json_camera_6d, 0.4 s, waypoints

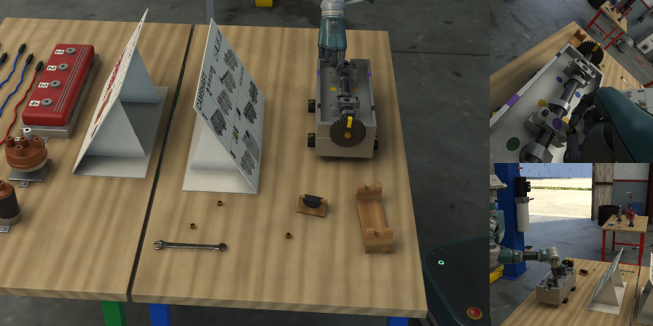R 254 -266 2129, 0 77 64, -1 64 -77, 2, tips 13 34 106, 20 58 109, 7 45 63, -10 42 56, -22 42 51. Base. Camera 1308, 0 -77 -64
{"arm": {"position": [0.254, -0.266, 2.129], "rotation": [1.000, 0.005, -0.009, -0.010, 0.641, -0.768], "gripper": 0.002, "thumb": [0.013, 0.034, 0.106], "index": [0.020, 0.058, 0.109], "middle": [0.007, 0.045, 0.063], "ring": [-0.010, 0.042, 0.056], "little": [-0.022, 0.042, 0.051]}, "base": [0.000, 0.000, 0.000]}

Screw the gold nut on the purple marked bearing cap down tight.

{"arm": {"position": [0.252, -0.265, 2.131], "rotation": [1.000, 0.008, -0.012, -0.014, 0.642, -0.766], "gripper": 0.007, "thumb": [0.012, 0.031, 0.107], "index": [0.019, 0.062, 0.109], "middle": [0.007, 0.045, 0.063], "ring": [-0.010, 0.042, 0.056], "little": [-0.022, 0.042, 0.051]}, "base": [0.000, 0.000, 0.000]}
